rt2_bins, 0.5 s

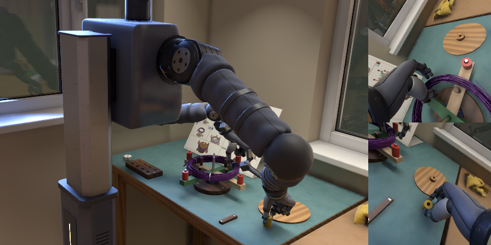R 349 -280 33, -4 21 -98, 99 16 0, 9, tips 15 29 124, 15 64 125, 7 43 64, -9 41 58, -21 41 52. L 479 -21 89, -5 5 -100, -80 60 7, 36, tips 14 -21 125, 23 -73 126, 7 -72 126, -10 -40 66, -21 -39 60. Base. Camera -588 -953 658, 63 73 -28, 76 -64 4

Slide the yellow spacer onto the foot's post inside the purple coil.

0 137 167 168 128 128 158 255 129 128 128 128 128 128 128 129 128 127 129 127 128 128 127 114 160 161 127 126 157 157 128 128 128 128 128 128 128 128 128 128 128 128 128 128 128 128 128 128
